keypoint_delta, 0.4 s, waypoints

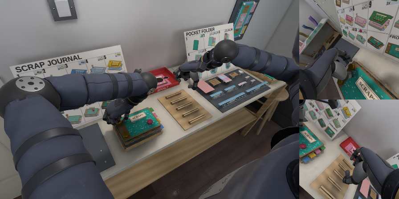R 173 426 541, 0 100 0, -71 0 70, 24, tips 17 20 106, 17 74 108, 7 44 74, -10 40 66, -22 39 60. L -98 516 411, 0 100 1, 99 0 15, 32, tips 15 -24 124, 24 -70 126, 6 -70 125, -10 -40 66, -21 -39 60. Base. Camera 598, 4 69 72, 100 -6 0

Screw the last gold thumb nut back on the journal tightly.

R500500500503500497496500503i500500500m500500500r500500500l501500500 L501501501493500517508499478t500500500m500500500r500500499l500500500 B500500500
